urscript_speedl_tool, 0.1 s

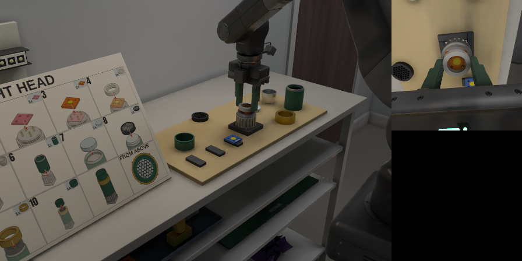R 146 470 1105, 0 100 0, 71 0 -71, 46. Base. Camera 560, 0 45 89, 100 0 0

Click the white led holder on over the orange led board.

speedl(in_tool([-0.004, -0.003, -0.007, 0.00, 0.00, 0.00]), a=5)
rq_move(98)
set_base([0.000, 0.000, 0.00])
